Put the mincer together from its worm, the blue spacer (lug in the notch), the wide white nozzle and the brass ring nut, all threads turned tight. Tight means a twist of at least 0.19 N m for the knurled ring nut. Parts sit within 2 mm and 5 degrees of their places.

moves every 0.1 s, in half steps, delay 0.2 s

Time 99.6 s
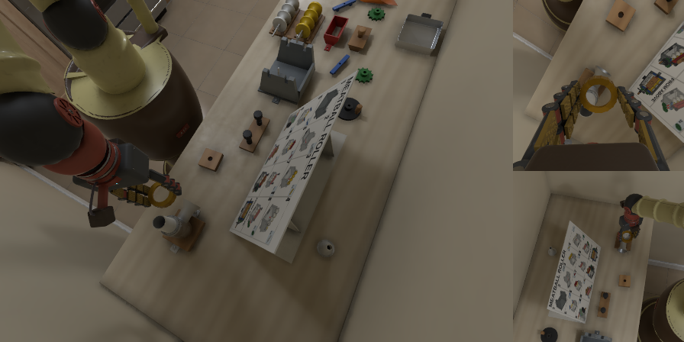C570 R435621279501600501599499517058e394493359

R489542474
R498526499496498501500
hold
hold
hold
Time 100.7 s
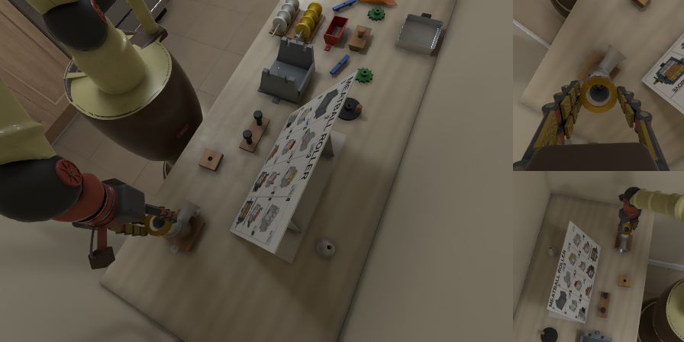C570 R431630268501600500598499521058e397498347

hold
R501506504
R501518504
R499536504
R499544502
R499542502
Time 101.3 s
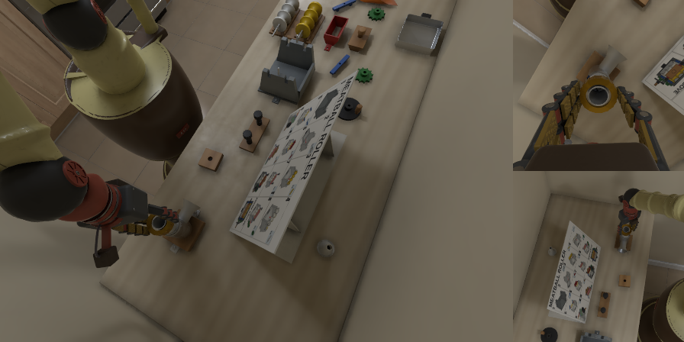C570 R431632268501600500598499521058e397499346

R499530502498500501500
R499520504
R499512504
R501504502
hold
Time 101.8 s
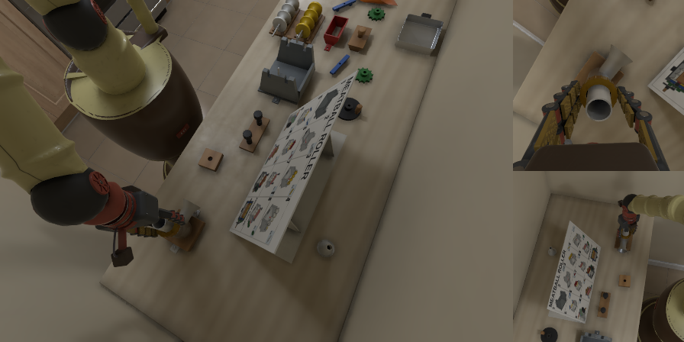C570 R431641269500600499598500521058e400502341

hold
R501500502500544500500
R501500502500588500500
R501500502499610498500
R499500502499612498500
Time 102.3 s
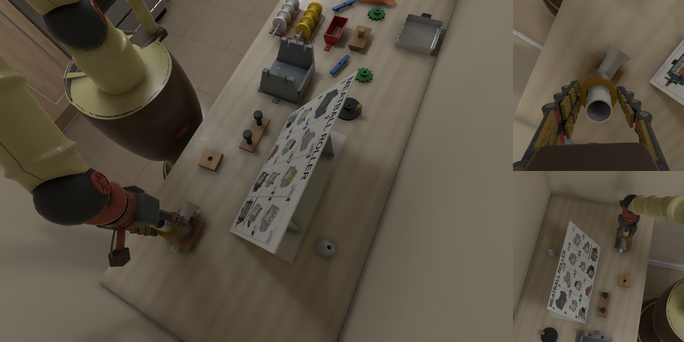C570 R431642269500600499599500512058e400503341

R499500502500614500500
R499500502499614498500
R499500502499612498500
R499500502499612498500
R499500502499614498500
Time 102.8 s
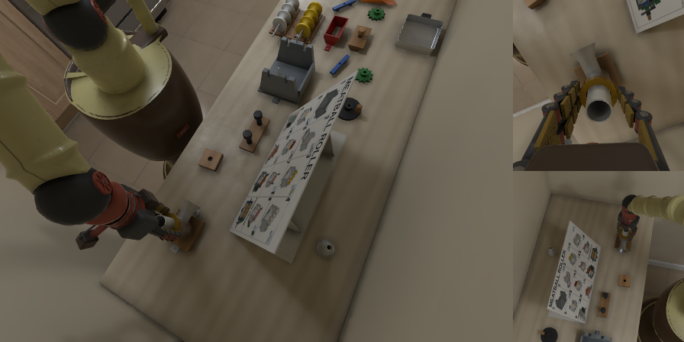C570 R432642268500600499558499419058e400503341

R499500502499614498500
R499500504500614500500
R499500504500612500500
R497500505500612500500
R497500505500614500500
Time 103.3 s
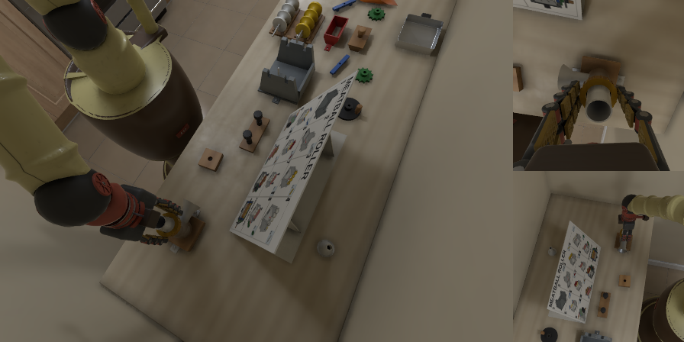C570 R432642268500600499465499406058e400503341

R497500505500614500500
R499500504500614500500
R499500504500612500500
R500500506500612500500
R500500506500614500500
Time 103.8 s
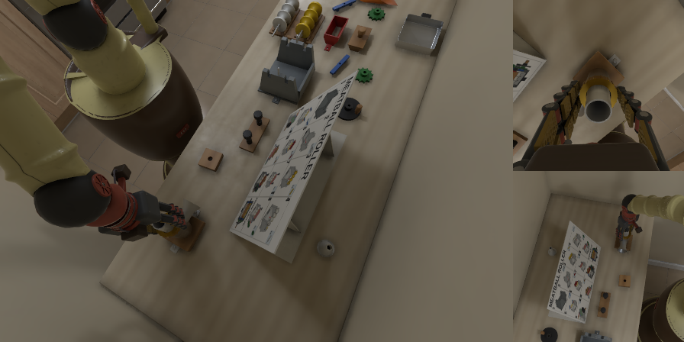C570 R431642268500600500403500477058e400503340

R500500506500614500500
R500500506500614500500
R500500506500612500500
R500500506500612500500
R502500506500612500500
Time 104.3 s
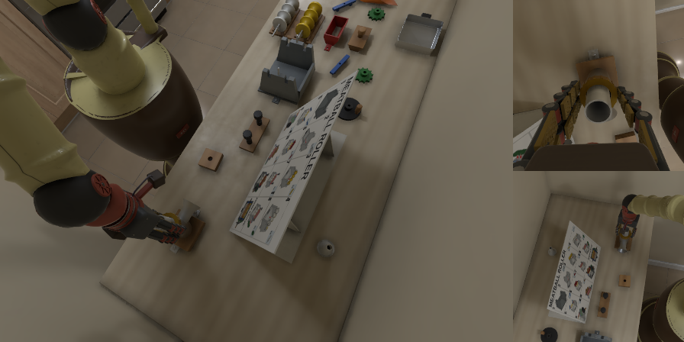C570 R431643268500600500420500560058e400503340

R502500506500614500500
R501500504500614500500
R501500504499614498500
R501500504499612498500
R501500504500612500500
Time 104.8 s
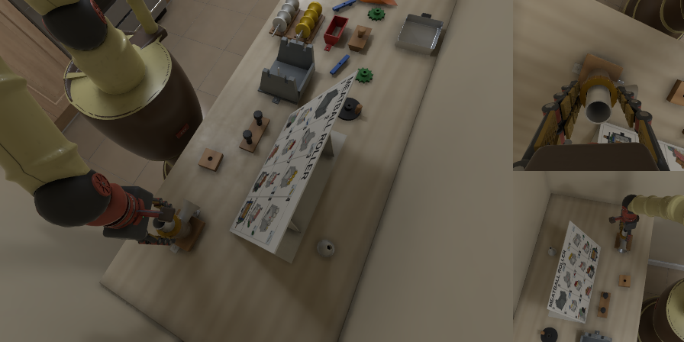C570 R431643268500600500505500600058e400503340

R501500504500606500500
R501500504500570500500
R501500504500530500500
hold
hold
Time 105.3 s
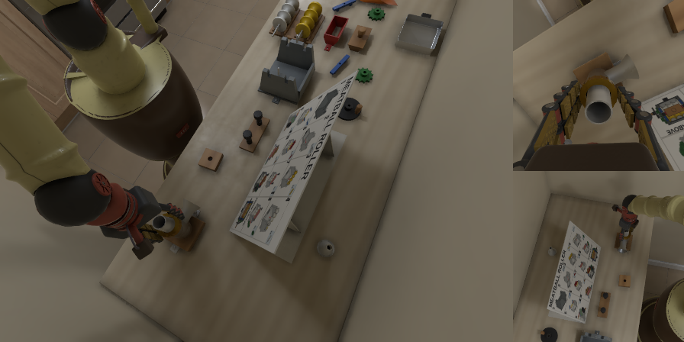C570 R431643269500600499581500559058e400503340

R501500504500500500510
hold
hold
hold
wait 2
R497496503499494498500
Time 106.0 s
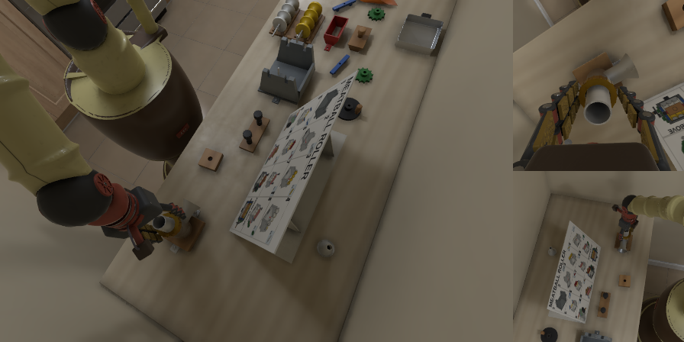C570 R432643269500600500581500559067e400503340

R499496502500458500500
R499496502500418500500
R501496502500392500500
R499496502500388500500
R499496502498388501500
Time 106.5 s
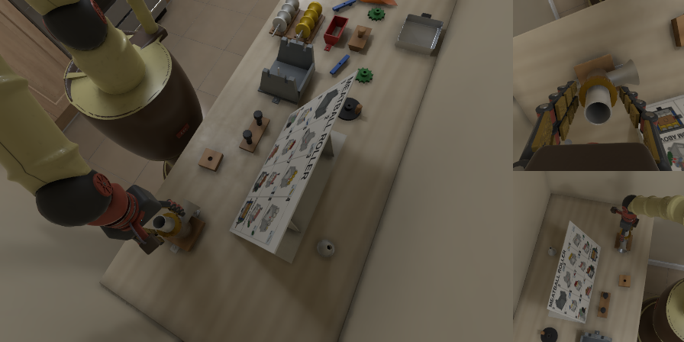C570 R431643269500600500569500572068e400503340

R499496502500388500500
R499496504500388500500
R499496502500390500500
R501496502500390500500
R501496502500390500500
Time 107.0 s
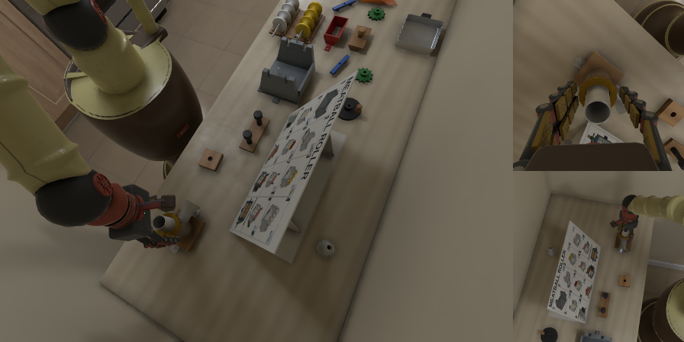C570 R431643269500600500469500595068e400503340

R499498502500388500500
R499498502500388500500
R499496502500388500500
R501496502500390500500
R499496502500390500500
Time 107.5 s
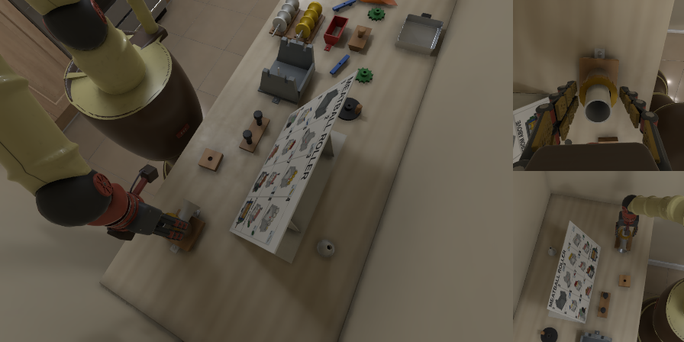C570 R431643269500600500407500537068e400503340

R499496502500388500500
R499496502498388501500
R501496502498388501500
R499498504500390500500
R499496504500390500500
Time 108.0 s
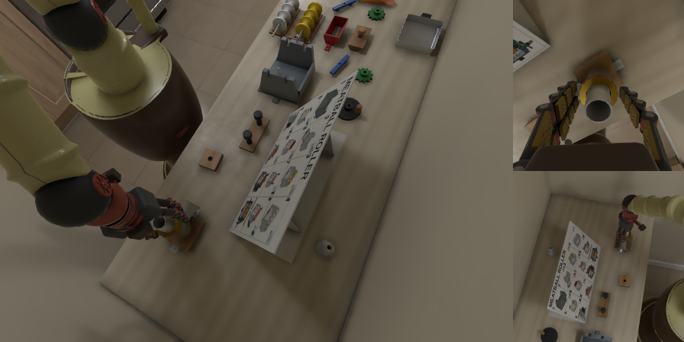C570 R431643268500600499423500436068e400503341

R499496502500390500500
R501496502500388500500
R501498502500388500500
R499498502500388500500
R499496502498388501500
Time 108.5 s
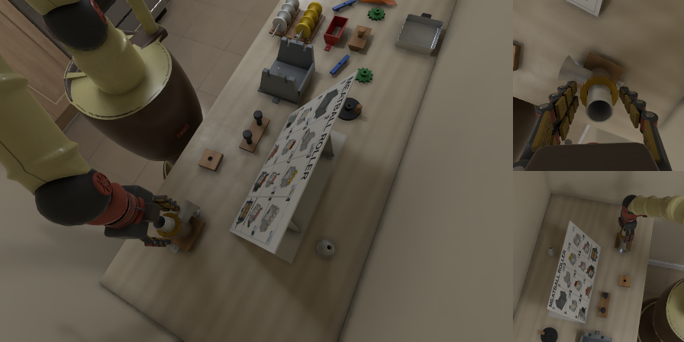C570 R431643269500600499510499400068e400503341

R499496502498390501500
R501496504500390500500
R499496504500388500500
R499496502500388500500
R499496502500396500500
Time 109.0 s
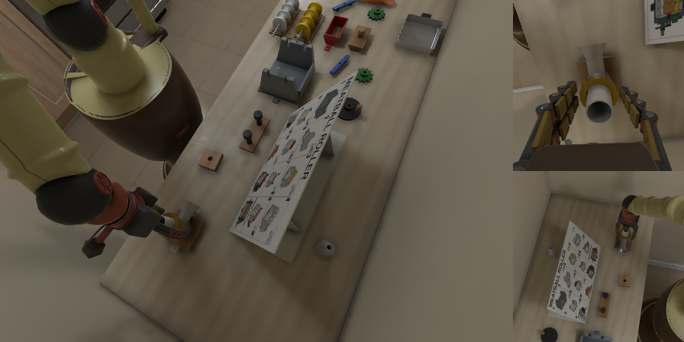C570 R431643269500600499588500452068e400503341

R499496502500432500500
hold
hold
hold
R501496502500500500460
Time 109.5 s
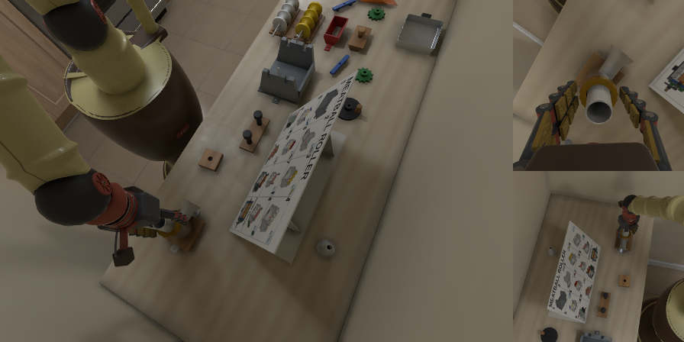C570 R431643269500600499598500520068e400503341

R501496502500500500460
R501496502500500500460
hold
hold
R499498504500500500460
R499498504500500500460
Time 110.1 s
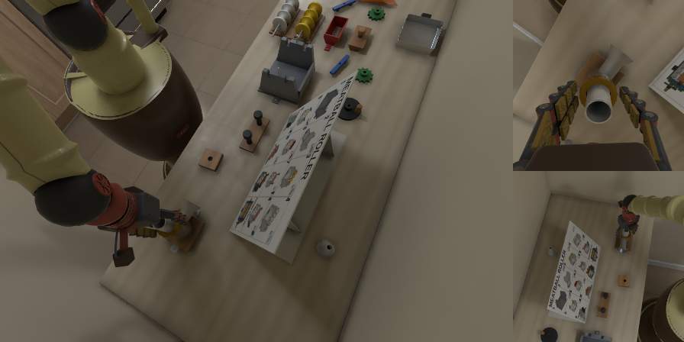C570 R431643268500600499598500520067e400503341

R499498504500500500490
R499498504500500500490
R499498504500500500490
R499498504500524500500
R499498504500566500500
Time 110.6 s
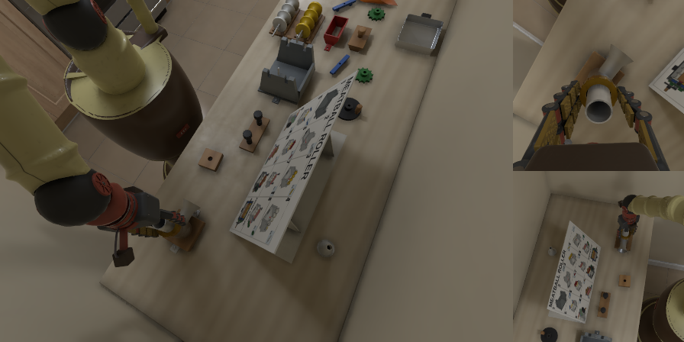C570 R431643268500600499598500520058e400503341

R499498504500598500500
R499498504500610500500
R499498504500610500500
R499498504500612500500
R499498504500612500500
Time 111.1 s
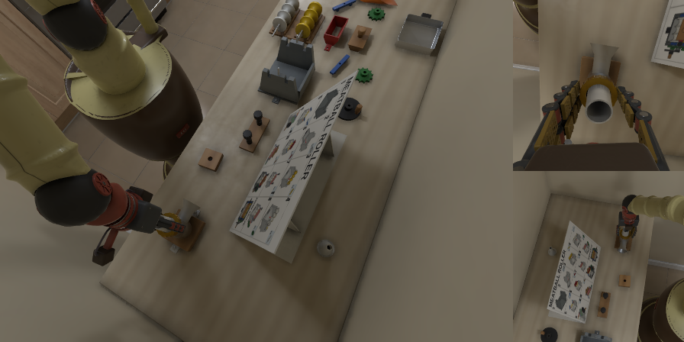C570 R431643268500600499593500463058e400503341

R499498504500612500500
R499498504500612500500
R499498504500612500500
R499498504500612500500
R499498504500610500500
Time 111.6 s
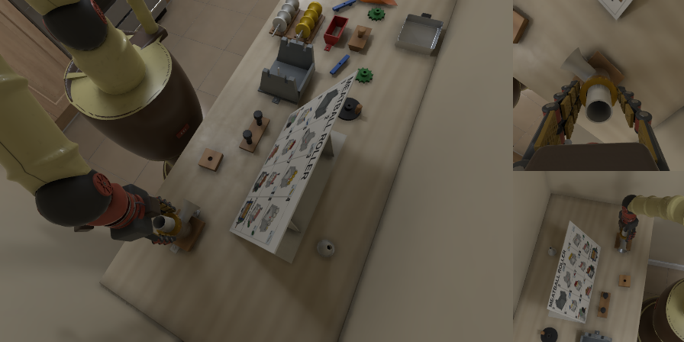C570 R431643268500600499531499405058e400503341

R499498504500610500500
R499498504500612500500
R499498504500612500500
R499498504500612500500
R499498504500612500500
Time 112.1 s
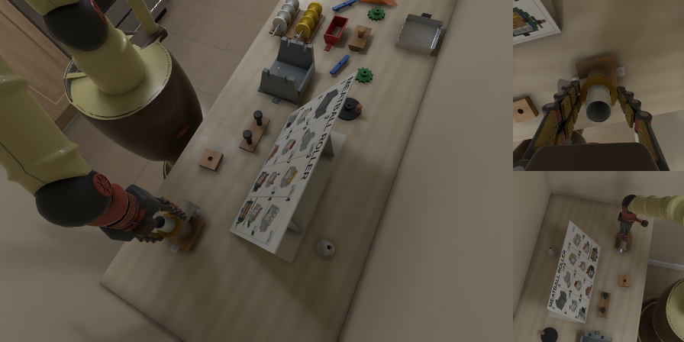C570 R431643268500600500431500428058e400503341

R499498504500612500500
R499498504500612500500
R499498504500612500500
R499498504500612500500
R499498504500612500500
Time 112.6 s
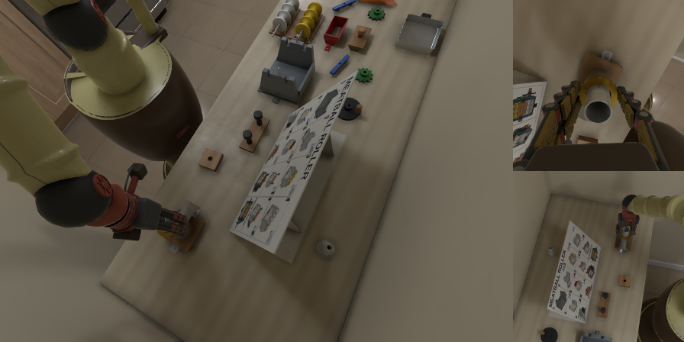C570 R431643268500600500401500517058e400503341

R499498504500612500500
R499498504500610500500
R499498504500610500500
R499498504500612500500
R499498504500612500500
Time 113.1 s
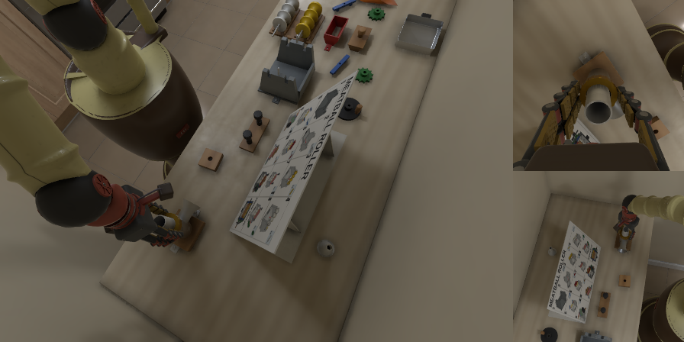C570 R431643268500600500450501587058e400503341

R499498504500612500500
R499498504500612500500
R499498504500612500500
R499498504500588500500
R499498504500546500500
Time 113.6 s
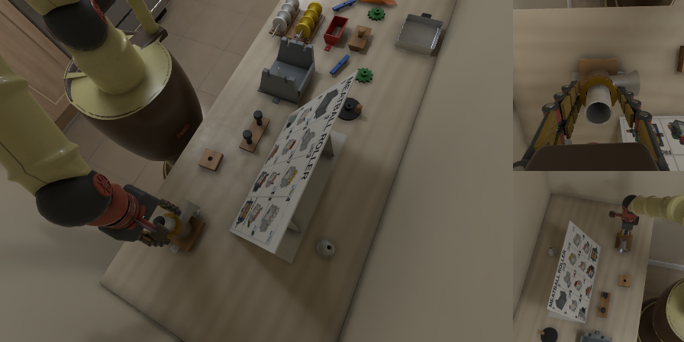C570 R431643268500600499553500585058e400503341

hold
hold
R499498504500500500500
hold
hold
R499498504500498500510
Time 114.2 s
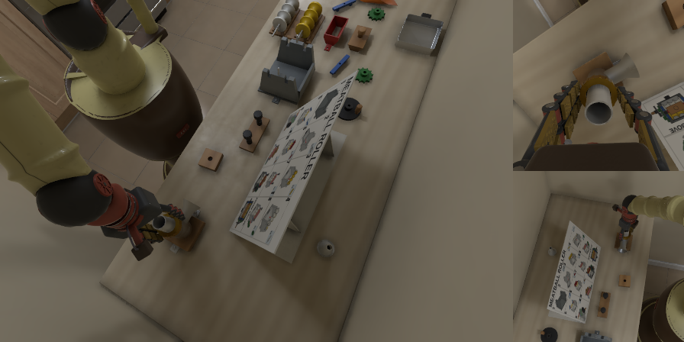C570 R431643268500600499582500557058e400503341

hold
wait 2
R501496502
hold
R501496502500494500500
R501496502500458500500
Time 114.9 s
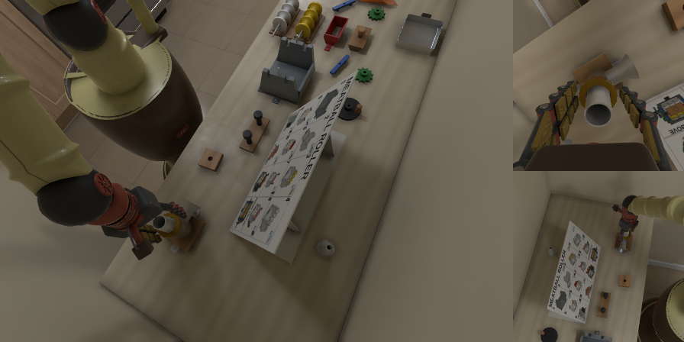C570 R431644269500600500582500558068e400504341

R501496502500416500500
R499496502500392500500
R499496502500388500500
R499496502499388498500
R499496502499388498500
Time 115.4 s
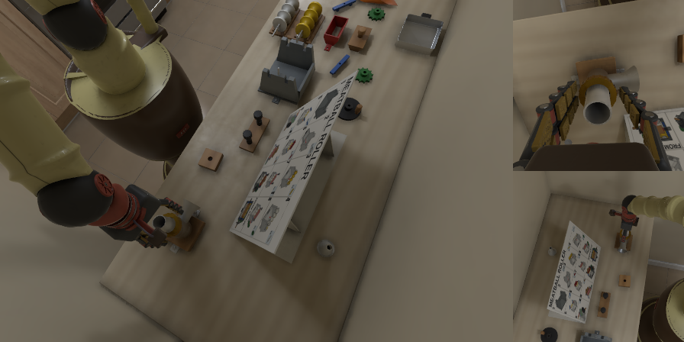C570 R431643269500600500546500589068e400504340

R499498502500388500500
R499498502498388501500
R501496502500390500500
R499496502500390500500
R499496502500388500500
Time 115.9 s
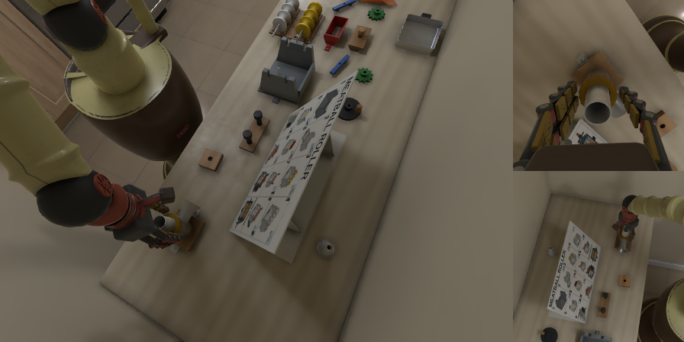C570 R431644268500600499451501587068e400504340

R499498502500388500500
R499496502500388500500
R501496502498390501500
R501496502498390501500
R499496504500388500500
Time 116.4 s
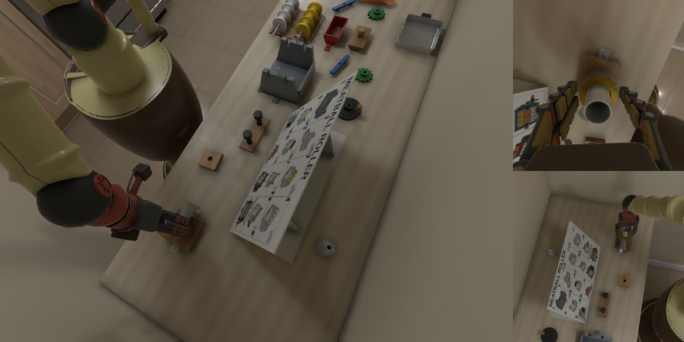C570 R431643268500600500400500509068e400504340

R499496502500388500500
R499498502500388500500
R499498502500388500500
R499498502500388500500
R501496502498390501500
